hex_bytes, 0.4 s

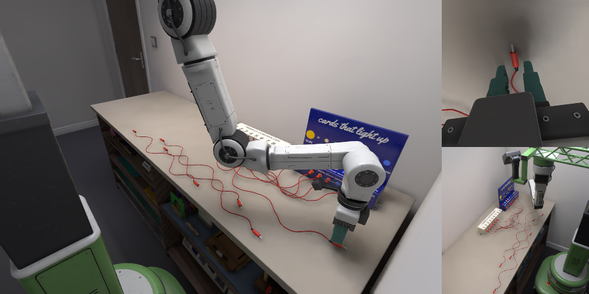R 333 532 436, 0 100 0, -54 0 -84, 25. Base. Camera 576, 0 50 87, 100 0 0

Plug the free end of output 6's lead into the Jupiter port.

7FE7FC9267F089783FBC0800800800
